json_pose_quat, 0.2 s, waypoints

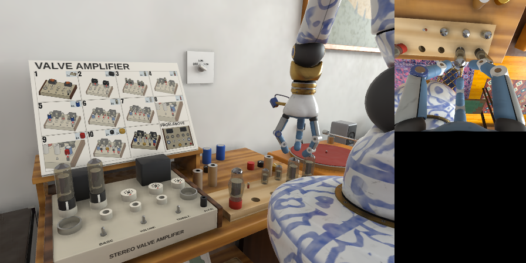R 343 -99 940, 0 0 -100, -45 -89 -1, 40, tips 0 -28 146, 24 14 147, -25 14 147. Base. Camera -84 456 1151, 84 -48 -25, -49 -87 1
{"arm": {"position": [0.343, -0.099, 0.940], "rotation": [0.003, -0.972, 0.234, -0.001], "gripper": 0.040, "thumb": [0.000, -0.028, 0.146], "index": [0.024, 0.014, 0.147], "middle": [-0.025, 0.014, 0.147]}, "base": [0.000, 0.000, 0.000]}

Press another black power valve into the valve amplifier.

{"arm": {"position": [0.344, -0.099, 0.937], "rotation": [0.001, -0.973, 0.232, -0.003], "gripper": 0.039, "thumb": [0.000, -0.027, 0.146], "middle": [-0.024, 0.014, 0.147]}}
